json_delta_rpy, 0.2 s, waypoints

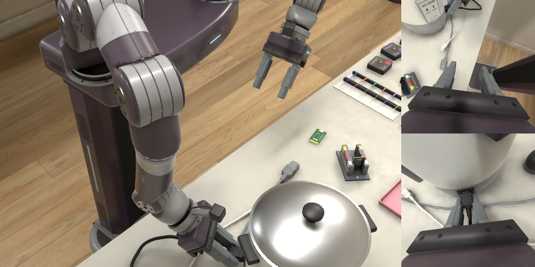R 428 -217 46, 61 33 -72, 46 -89 -1, 25. L 275 120 183, 6 -68 -73, -100 -7 -1, 55. Base. Camera 753 -701 976, -45 54 -71, 77 64 0

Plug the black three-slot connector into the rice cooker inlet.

{"right": {"position": {"x": 12.3, "y": 5.5, "z": 0.3}, "rotation": {"roll": 0.2, "pitch": -0.7, "yaw": 0.5}, "grip": 0.00}, "left": {"position": {"x": 0.6, "y": 0.7, "z": -0.2}, "rotation": {"roll": -0.1, "pitch": 0.1, "yaw": 0.0}}}
